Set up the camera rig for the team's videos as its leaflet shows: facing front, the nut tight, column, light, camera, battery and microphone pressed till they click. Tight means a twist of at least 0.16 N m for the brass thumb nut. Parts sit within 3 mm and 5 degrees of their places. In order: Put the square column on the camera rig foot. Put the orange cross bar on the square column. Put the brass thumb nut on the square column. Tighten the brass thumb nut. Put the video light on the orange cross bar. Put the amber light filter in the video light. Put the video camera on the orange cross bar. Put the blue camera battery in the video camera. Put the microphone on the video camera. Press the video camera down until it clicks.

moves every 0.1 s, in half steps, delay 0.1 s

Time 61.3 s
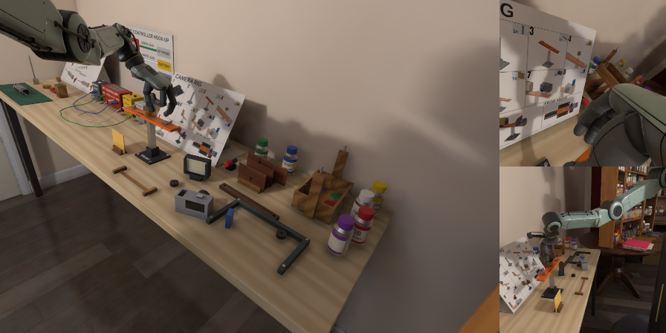C530 R426590495500600500599500486039t523524649i531583650m508583650r487549580e401524409

R510502465t493507499
R495502462t489506499
R478500469t490500499
R468502483t493497500
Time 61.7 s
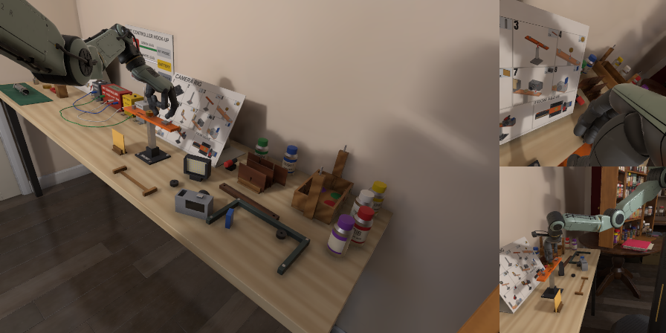C530 R429590489500600501599500485028t521536648i531583650m508583650r487549580e403534403

R467504498t496494501
R470502507t500492501
R475502516t503490502
R481500524t506490502
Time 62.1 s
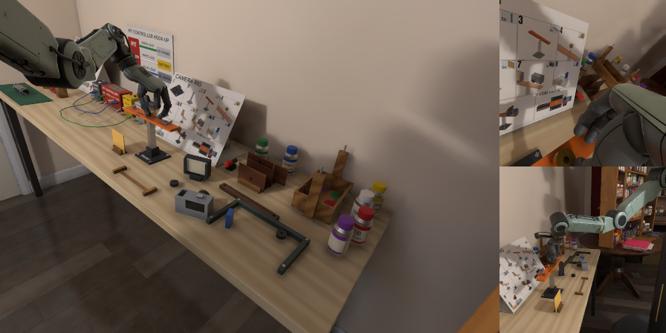C530 R423590488500600500599500486029t511535647i531583650m508583650r487549580e400536402

R492498532t509492502
R504500532t511497502
R516500525t510502501
R526498513t507505500
